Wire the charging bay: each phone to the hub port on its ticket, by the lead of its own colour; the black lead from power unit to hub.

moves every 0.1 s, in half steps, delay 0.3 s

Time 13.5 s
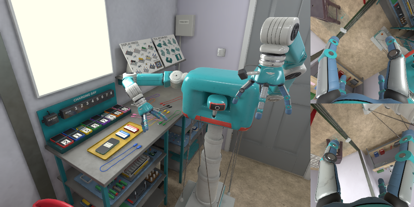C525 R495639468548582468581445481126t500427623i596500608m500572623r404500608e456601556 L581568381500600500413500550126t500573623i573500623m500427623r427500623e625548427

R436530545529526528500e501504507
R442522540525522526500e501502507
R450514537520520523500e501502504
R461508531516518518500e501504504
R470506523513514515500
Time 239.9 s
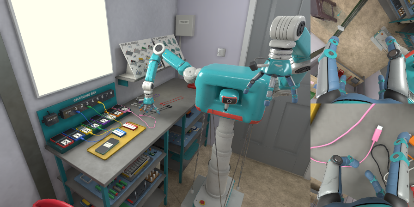C525 R486676581500600500555500584022t500482611i592500612m500518611r404500609e508565620 L597567399500600500416500554126t500573623i573500623m500427623r427500623e646546442

hold
hold
hold
hold
hold
R498496501
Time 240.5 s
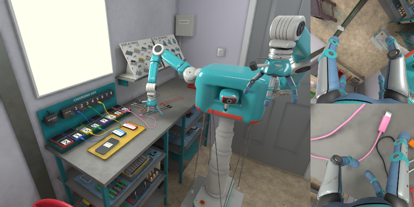C525 R491679580500600500555500584022t500482611i592500612m500518611r404500609e507566619 L597567399500600500416500554126t500573623i573500623m500427623r427500623e646546442

hold
R500498500
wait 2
R495508504t500503500m500497500
R489520509500498500500t500505497i503500497m500493496r501500501
R486528512502496499500t500503500i504500496m500498500r500500499
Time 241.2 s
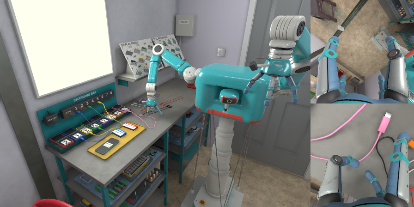C525 R490679580500600500555500584022t500482611i592500612m500518611r404500609e507566619 L597567399500600500416500554126t500573623i573500623m500427623r427500623e646546442

R488532510500496500500t500506497i503500497m500491495r501500501
R494528508t500499501i504500496m500501502r499500499
R500522503500498500500t500504498i503500497m500493497r500500499
R501516502t500497502m500504503r498500498
R501512502r497500497
